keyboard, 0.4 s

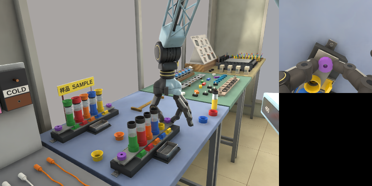R 104 364 768, 0 100 0, 98 0 -20, 23, tips 0 -24 175, 30 94 176, 0 22 178, -30 95 176. Base. Camera 426, -1 31 95, 100 4 0

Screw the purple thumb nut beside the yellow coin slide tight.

> a1 r3 w1 e2 x14 thumb 0 -12 5 middle 0 18 8
